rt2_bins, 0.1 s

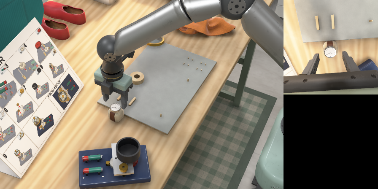R 614 197 89, 0 -3 -100, -100 1 0, 58. Base. Camera 121 909 1027, 33 -60 -73, -87 -49 0

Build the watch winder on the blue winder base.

0 128 128 121 128 128 126 121 128 128 128
